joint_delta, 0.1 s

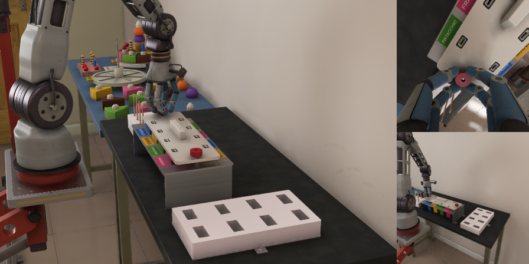R joints -23 10 130 0 39 165, 636 148 142, 1 0 -100, -80 -61 -1, 11, tips 19 -14 146, 18 13 146, -18 13 146, -18 -12 146. Torso joints 413. Camera 222 -1509 698, 28 89 -35, 95 -31 -1

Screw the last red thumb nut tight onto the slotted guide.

R500502501500497506515t500494500i500508501m500509501r500491501
